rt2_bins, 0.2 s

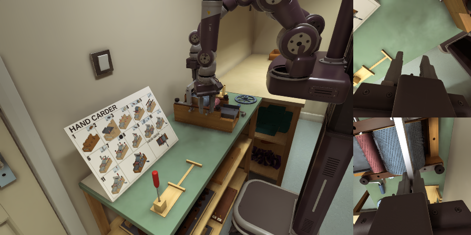R 515 31 220, 0 0 -100, 100 10 0, 9. L 338 266 189, 1 0 -100, -71 -70 -1, 36. Base. Camera -5 954 581, 52 -71 -48, -83 -56 -7

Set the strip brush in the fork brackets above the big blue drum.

0 128 128 125 128 128 128 254 128 128 128 128 128 128 157 128 128 128
